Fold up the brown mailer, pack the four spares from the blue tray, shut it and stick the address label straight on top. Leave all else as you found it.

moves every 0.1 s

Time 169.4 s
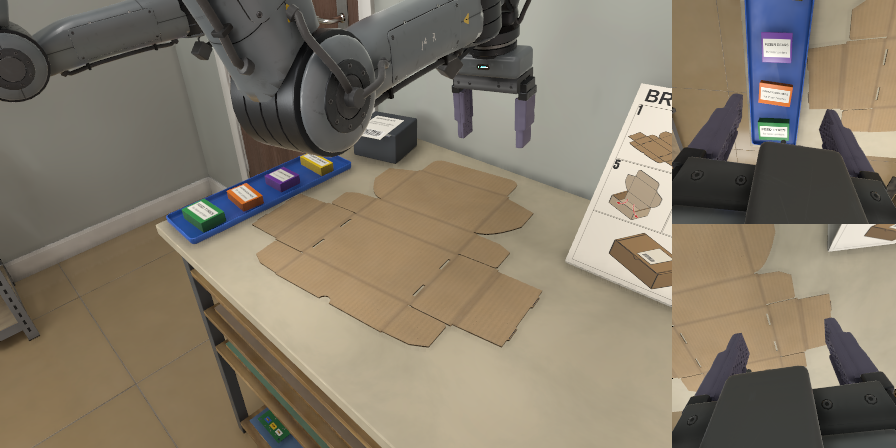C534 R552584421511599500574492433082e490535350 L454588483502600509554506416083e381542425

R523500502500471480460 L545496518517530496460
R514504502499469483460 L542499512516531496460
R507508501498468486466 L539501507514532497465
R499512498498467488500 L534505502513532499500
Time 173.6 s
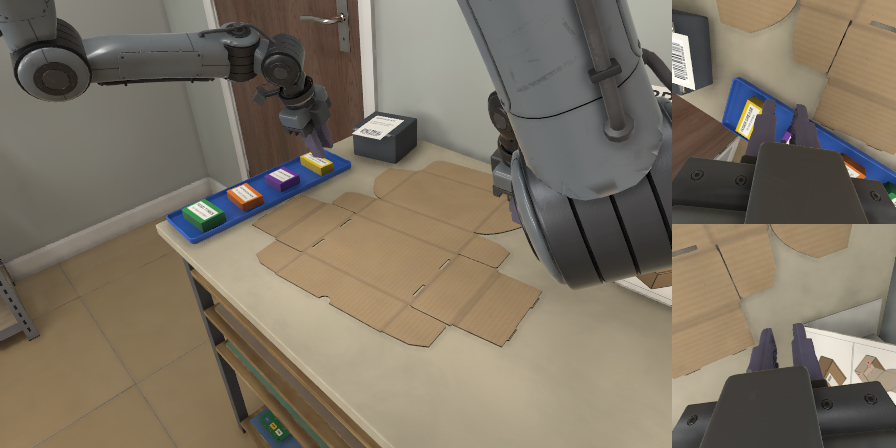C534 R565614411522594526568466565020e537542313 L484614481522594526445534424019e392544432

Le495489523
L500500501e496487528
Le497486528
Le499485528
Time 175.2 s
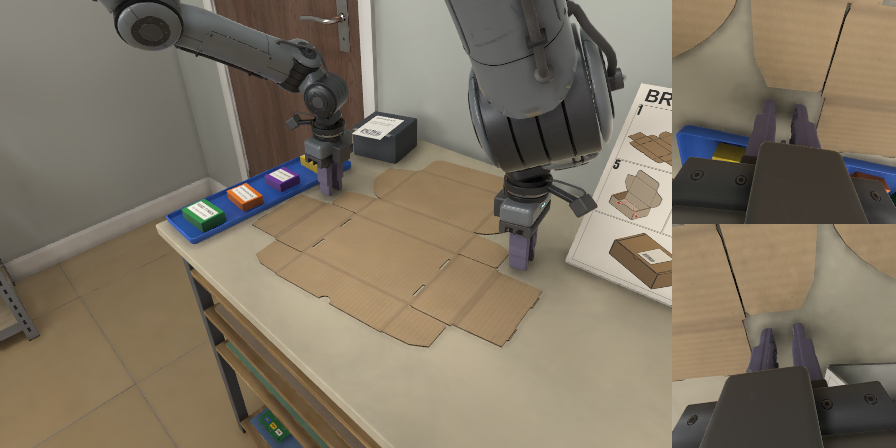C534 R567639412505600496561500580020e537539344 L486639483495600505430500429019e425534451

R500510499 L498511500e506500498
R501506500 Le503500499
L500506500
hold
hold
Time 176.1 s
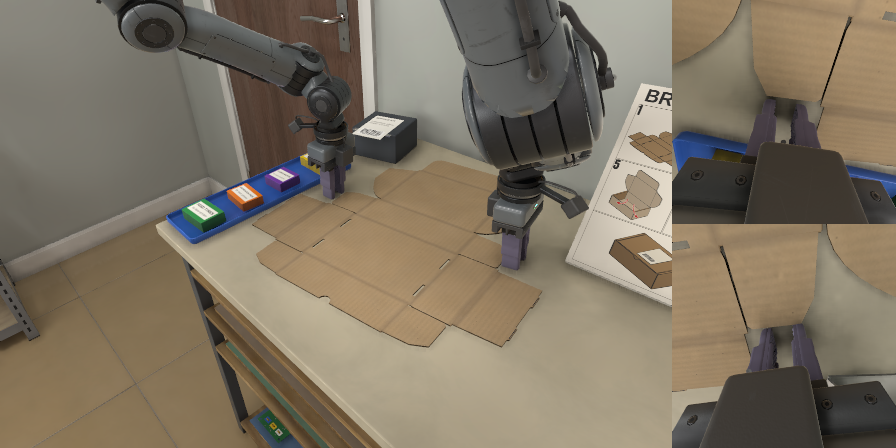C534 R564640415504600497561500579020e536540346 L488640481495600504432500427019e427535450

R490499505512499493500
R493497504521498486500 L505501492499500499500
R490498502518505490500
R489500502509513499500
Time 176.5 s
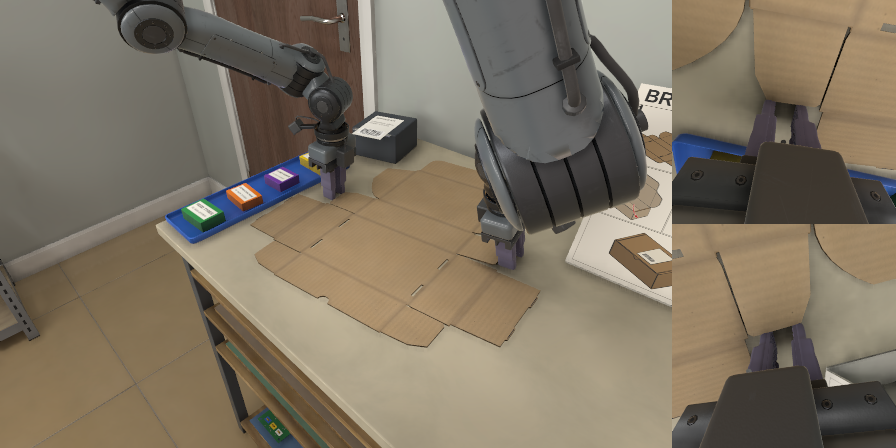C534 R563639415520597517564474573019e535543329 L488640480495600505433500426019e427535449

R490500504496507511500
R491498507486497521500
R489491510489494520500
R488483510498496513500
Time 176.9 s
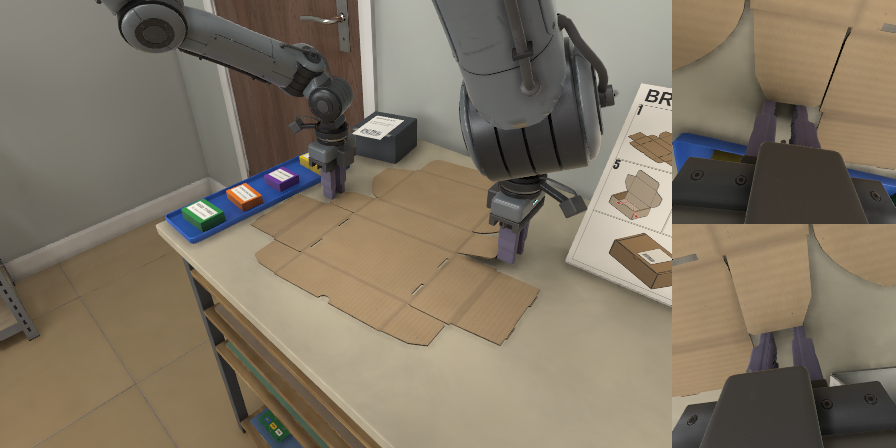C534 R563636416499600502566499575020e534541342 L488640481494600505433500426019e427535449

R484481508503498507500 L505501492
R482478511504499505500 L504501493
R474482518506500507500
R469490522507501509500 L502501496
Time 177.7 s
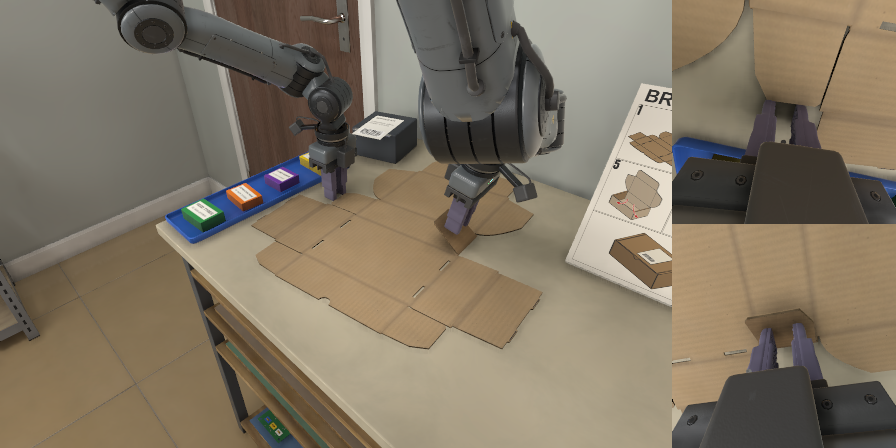C534 R543631432481597516566500576020e528541350 L488640480496600504432500427019e427535449

R487522510
R495513504
R500509501
R500509499
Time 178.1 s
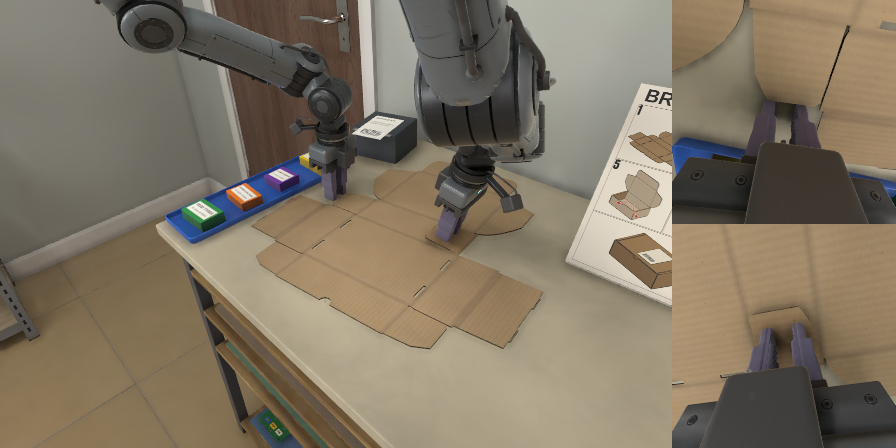C534 R540638435480597517565500576019e527539355 L488640480496600504432500427019e427535449

R500509499
hold
hold
L503501495499502499500
L506501491500503497500
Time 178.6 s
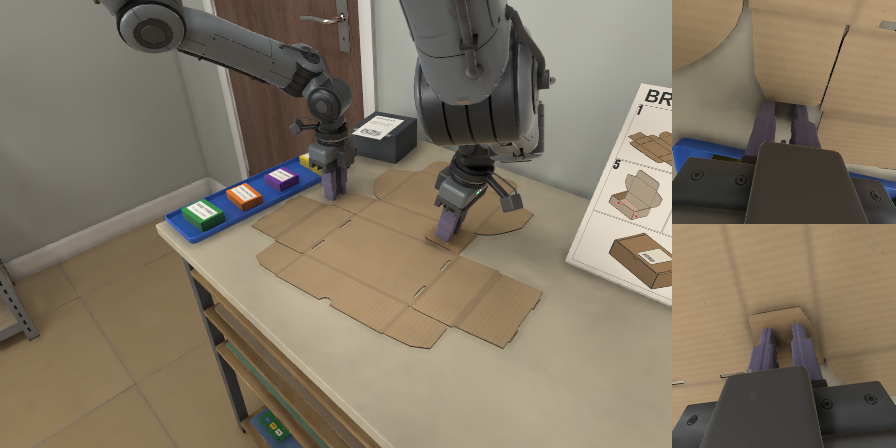C534 R540638435481597516565501576019e527539355 L488640480497600504431501427019e427535449

L506499492507503491500
L506498492515503484500e447509499
L505498490514499484500
L504500489505490489500
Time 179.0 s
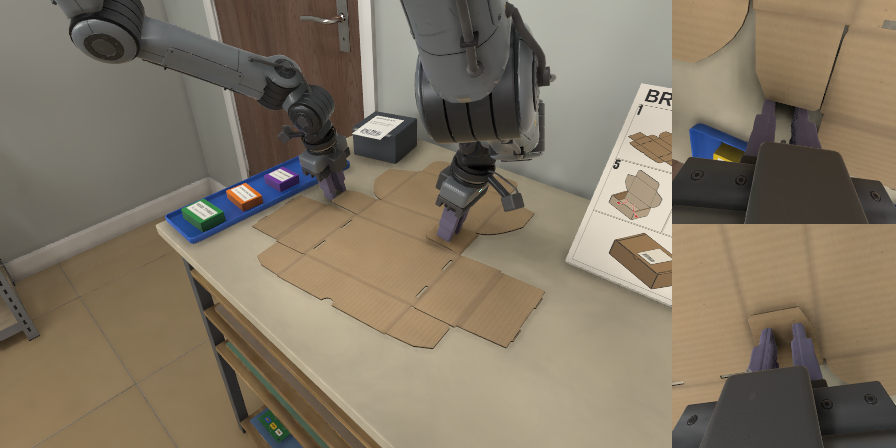C534 R540638435481597516565500576019e528539356 L488639479514597522435526428020e410537449

L505501490494489497500
L507500492483498506500
L509496492477506510500e553494502
L511489490482506505500e536495500
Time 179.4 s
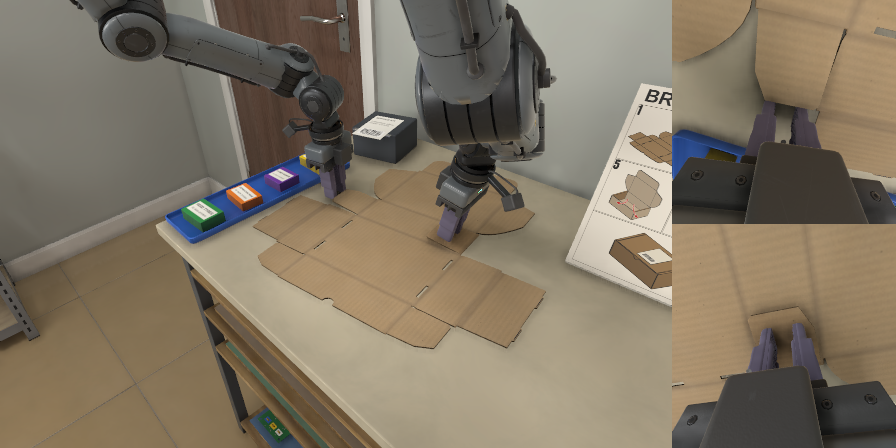C534 R541638435482597516566500575019e527539355 L489638479503600501436503423019e420537448

L511484488490503498500
L511480486495501496500
L515478483495501496500
L524484476493501493500
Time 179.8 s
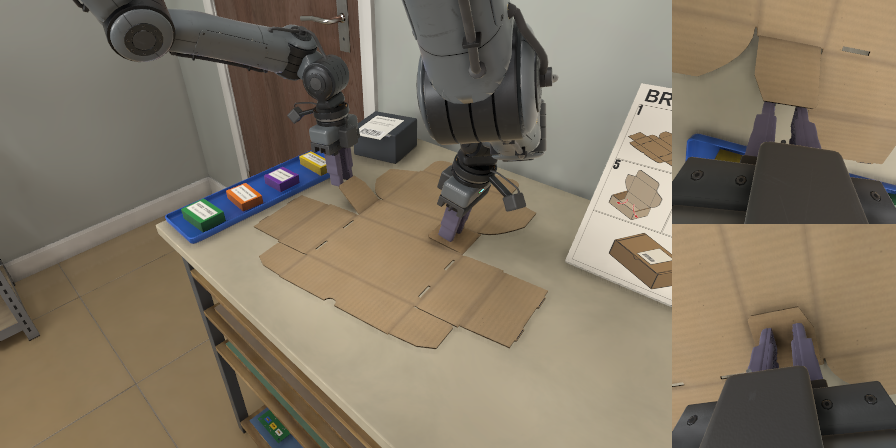C534 R541638435482597516566500575019e528539356 L493629475506600495435500424019e421537448

L530492472492500490500
L530501471492500491500
L528509474494500493500
L525519478
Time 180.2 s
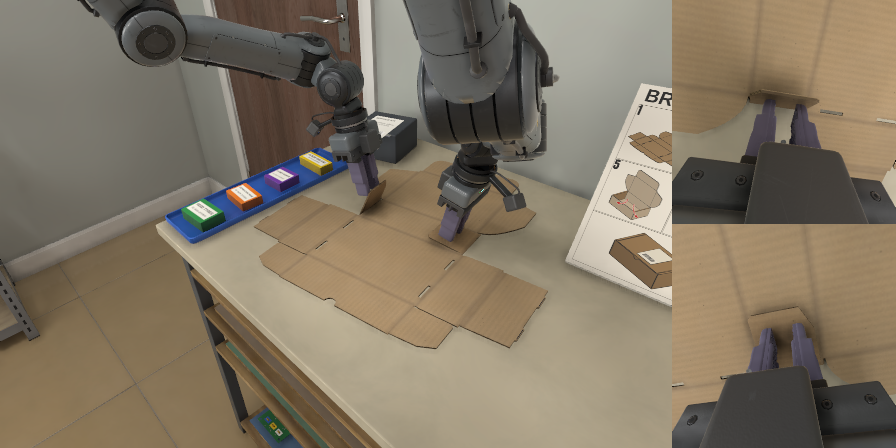C534 R541638435482597516566500575019e528539356 L508630462519597484435500424019e426538444

L518525483499500499500
L510520491
L503512496
L499507499
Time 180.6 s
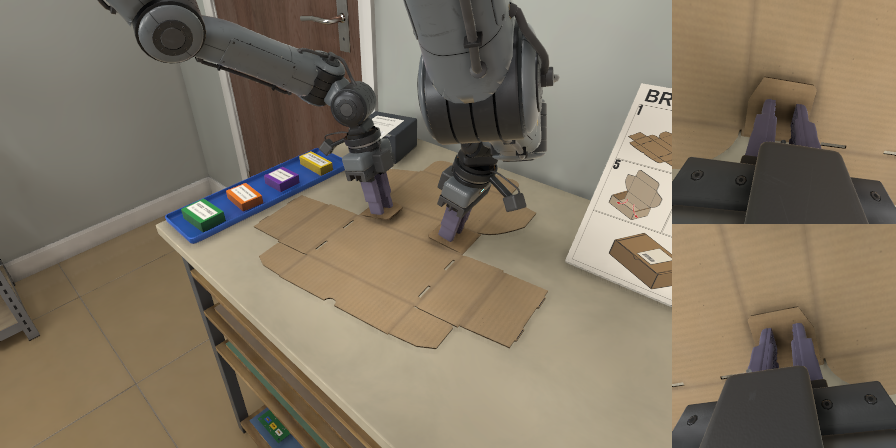C534 R541638435482597516566500575019e528539356 L512638458520597483435500424019e435537441

R495505496 L497502501
R505489489499500499500e497508484 L490485508502500502500
R517471479497500497500 L480469517503500504500
R533471471497500497500 L468473526503500505500
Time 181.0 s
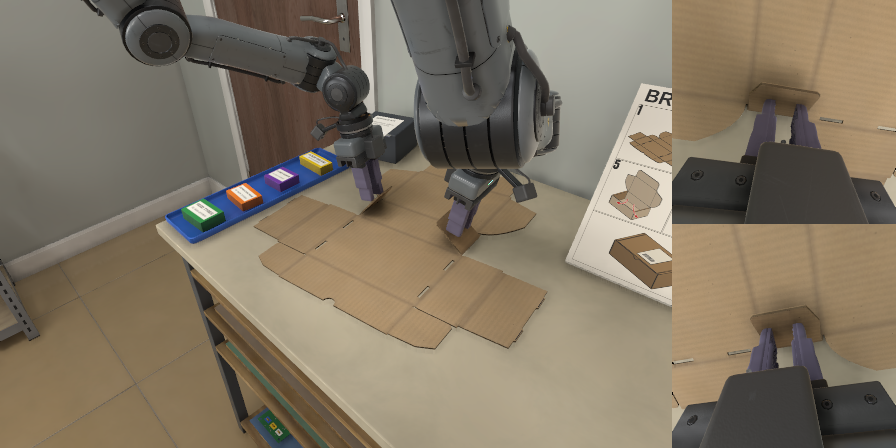C534 R545630429484598514566500576020e527542349 L506630463516598486435500424019e429538443

R540483464498499497500 L459485529503500504500
R525494452495499494500 L450495512505501506500
R503500442492499491500 L444501489508501509500
R483505439492498491500 L444505470507502509500
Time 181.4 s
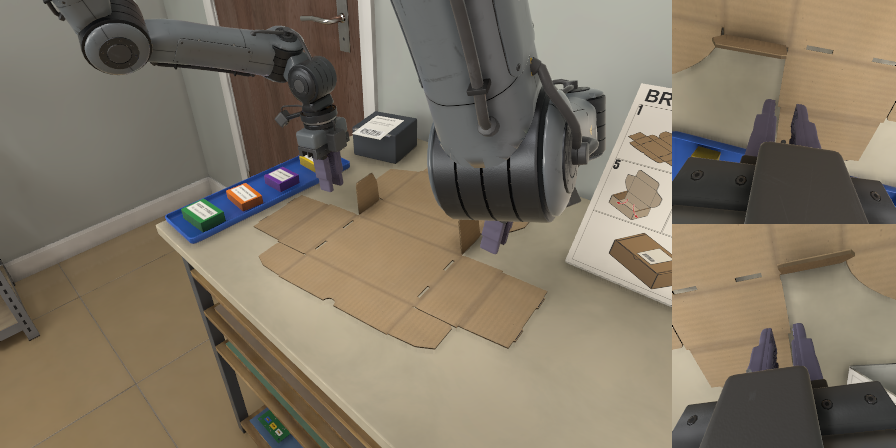C534 R553627407494600506564500576020e527545334 L484627465506600495434501425019e412540444

R473506442494498493500 L449506462505502507500
R469506444496498495500 L452506461504502505500e453506477
R469506444496498496500 L452507460504502504500
R469508444496497496500 L452509459504502504500
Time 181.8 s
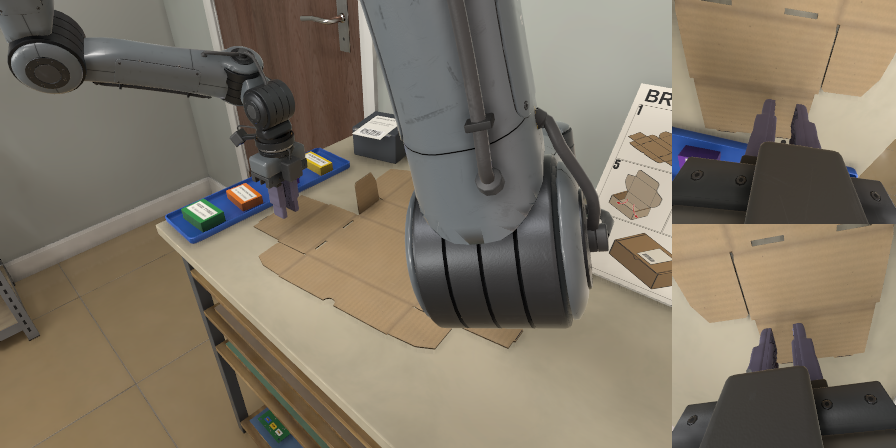C534 R539630383502600499562500579020e520547309 L463630448499600502431501427019e391543435

R471511449497498496500 L455511463503502504500
R481521466498499497500 L471521476502502503500
R492529484 L487529489
R500520497 L497520499
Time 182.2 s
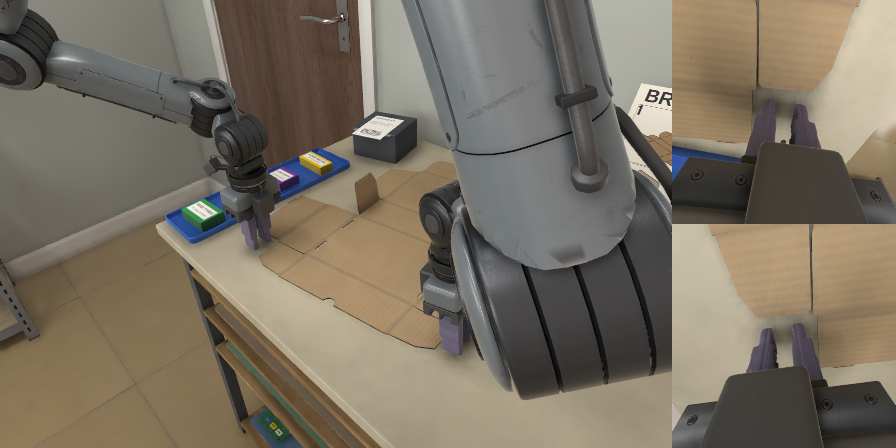C534 R532639370506600496561500580020e524542296 L451639439495600505430500429019e380540434

R500507500500499500500 L499507501500500500500
hold
hold
R493501506501500501500 L506501493499498500500
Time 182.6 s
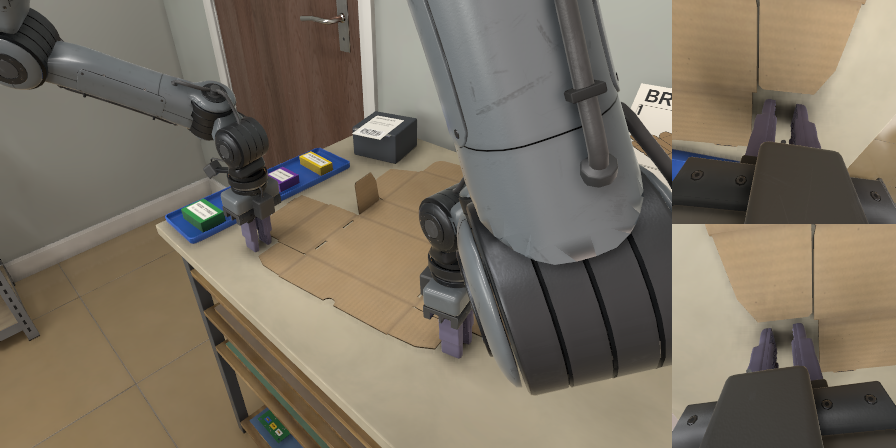C534 R531640370505600496560500580020e525542296 L451640439495600505430500428019e380540435

R487501512503500502500 L511501488499496499500
R489500511510499496500 L511501488
R491498508517498490500 L505501494499499499500
R491498507520500490500
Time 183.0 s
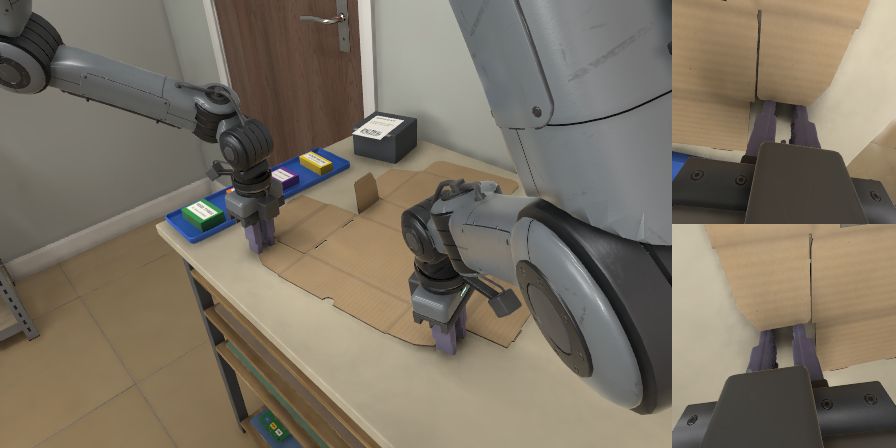C534 R530639372516598511558482579020e531538292 L453640437494600505433500425019e382541433

R490499506514508495500
R489501507507513503500
R489501508498507511500e475511501
R489499510491498516500e460520510
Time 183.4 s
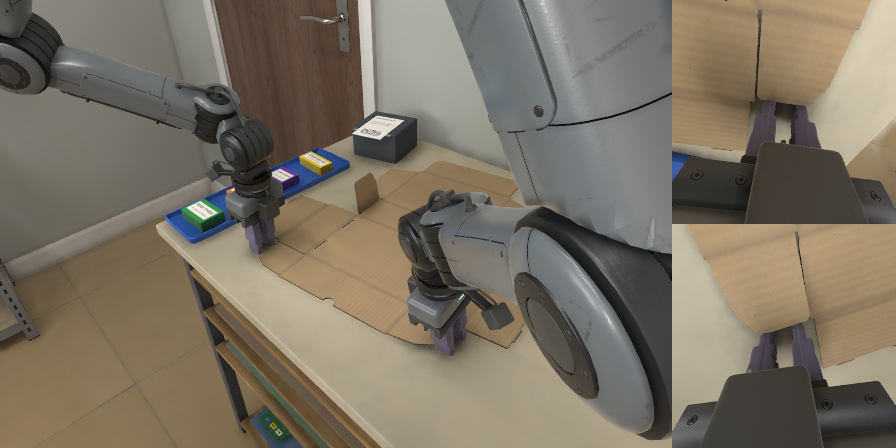C534 R529639372513599510567484572020e529537289 L453640437494600505434500425019e381541433

R490496511489494518500e450525522
R489491509494496514500e458519520
R487486508501498510500
R485482509504499507500 L506501494
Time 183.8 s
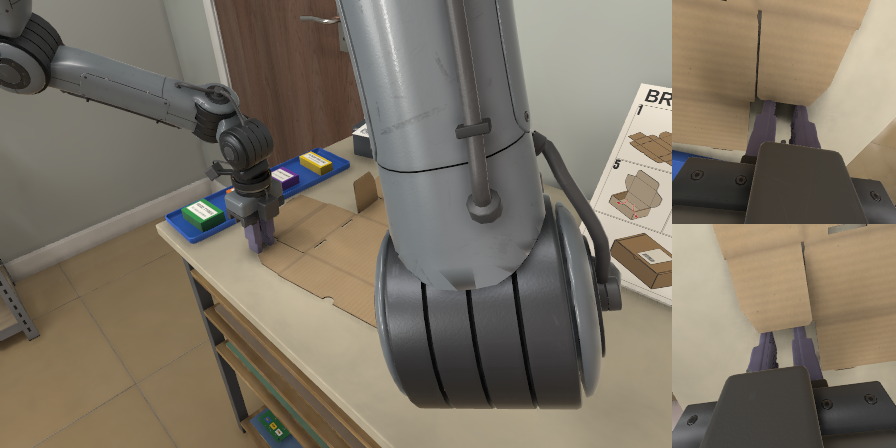C534 R528634374497600503565500576020e514544295 L453640438494600505434500425019e381541433

R482478512504500505500 L505501495
R474482519506500507500 L504501495
R469490524508500510500 L503501496
R468499526507500510500 L502501498
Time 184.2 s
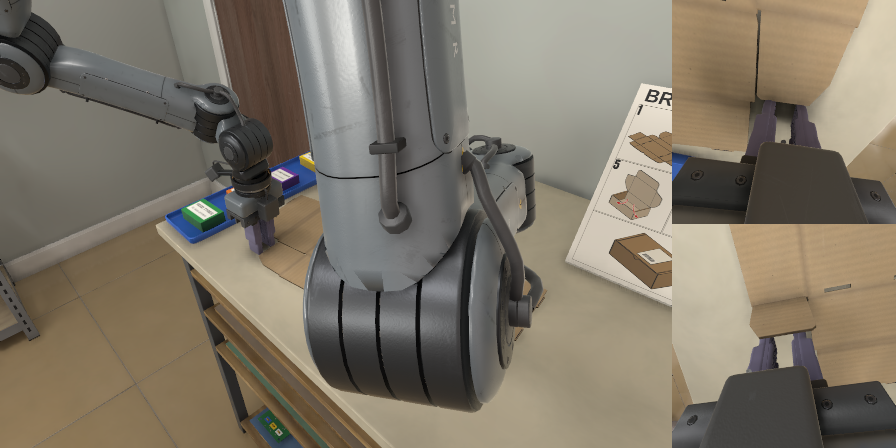C534 R519627381488599511565500576020e506546298 L453640437495600504433500426019e381541433

R469507525506500508500
R473517522504500505500
R479525517
R488521511
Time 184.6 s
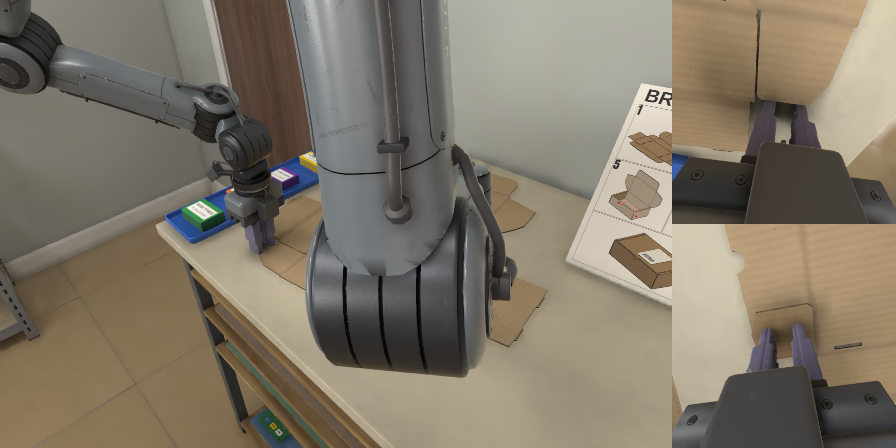C534 R506636392480597516565501576020e505548303 L453640437496600504433500426019e381541433

R495513504
R499509500
R500509499
R500509499
hold
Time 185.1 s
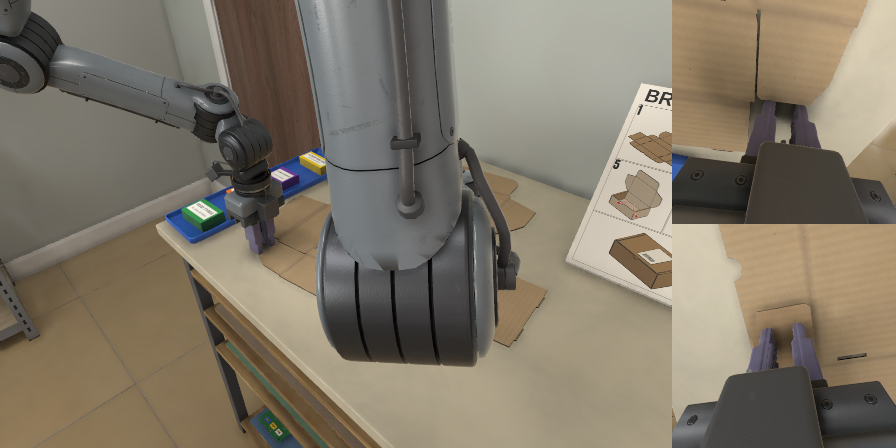C534 R506638392480597517565500576020e506548305 L453640437496600504433500426019e381541433

hold
L505501496499502499500
L509501494500503497500
L510500493505503492500e492490516
L510499493511503486500e485481530
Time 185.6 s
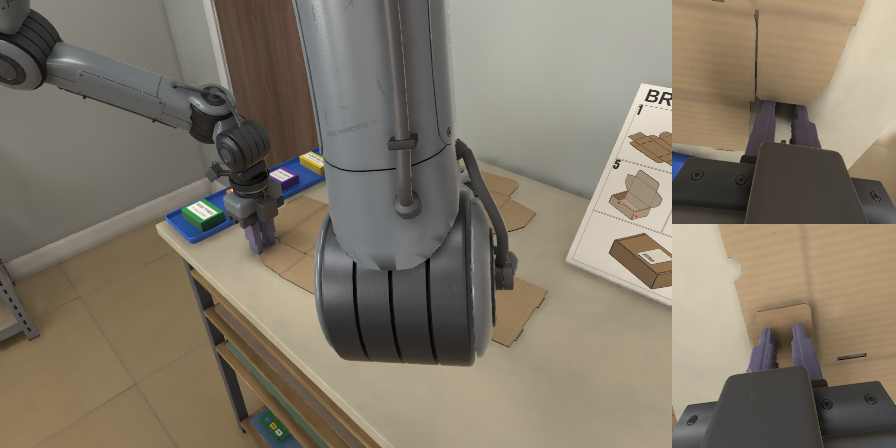C534 R506638392481597516565500576020e506548305 L454640437499600508431505428020e380539436

L510498492514502483500e489479533
L509499491508495487500e495489518
L509501491500487491500
L510501491492490498500e497508483
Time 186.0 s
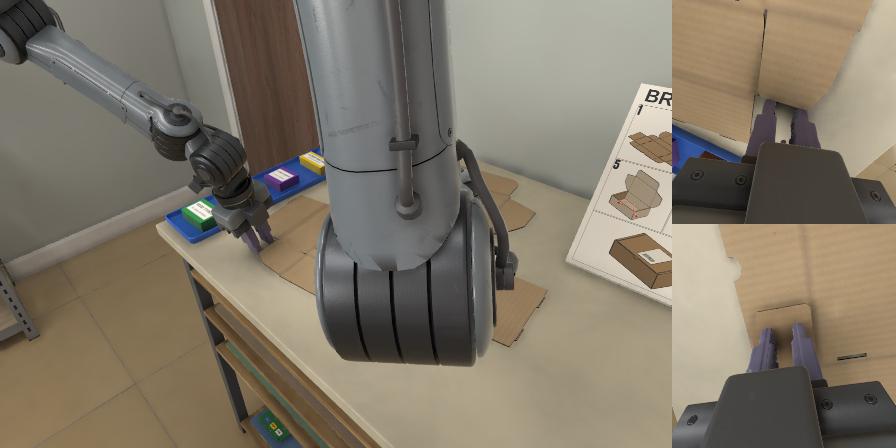C534 R506638392481597516564500577020e506548305 L453639437513597522440526424019e375533444

L512500491485499504500e502515472
L513498492481505507500e512521466
L512493492482505504500e515519469
R497509500501500501500 L510487491488503499500
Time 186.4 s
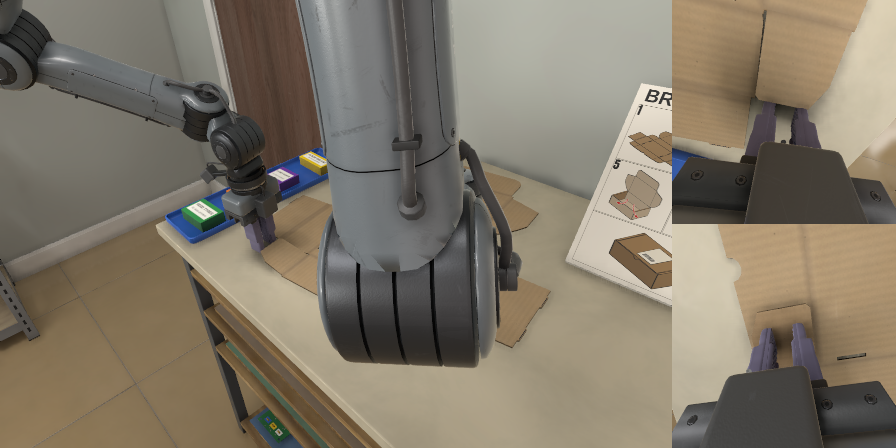C534 R507638392481597516565500576020e507548305 L455639436503600504437505423019e378540432

L511482489493501496500
L514478487496500495500
L520479482495500494500
L528486475493500491500
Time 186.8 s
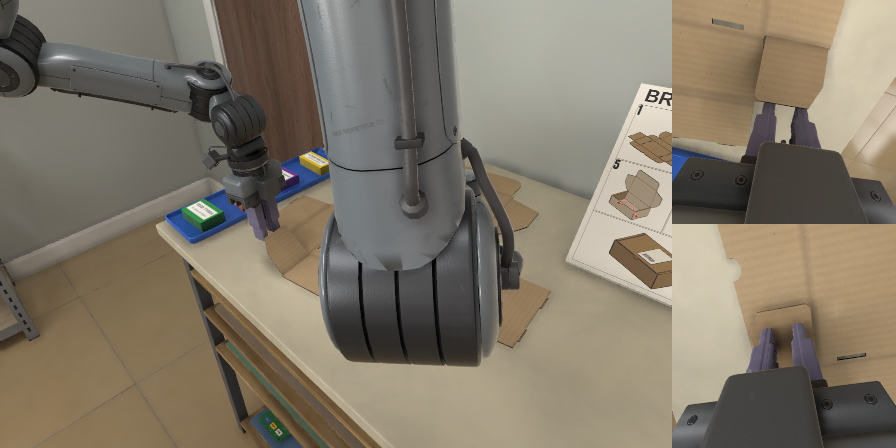C534 R507638392482597516565500576020e507548305 L458630433506600495436500423019e378541429

L533495472492500490500
L532504474493500492500
L528512478495500494500
L523521481
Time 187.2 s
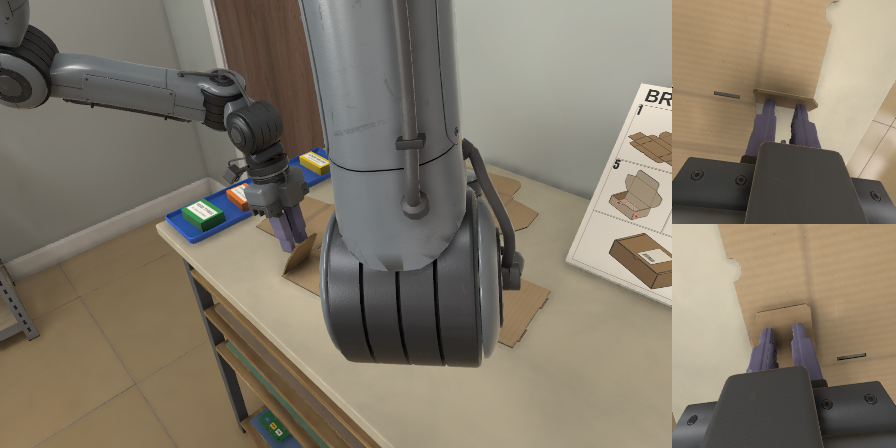C534 R507638392481597516565500576020e506548305 L473630420519597484436500424019e384544425

L515524487
L508517493
L502509499
L499506501
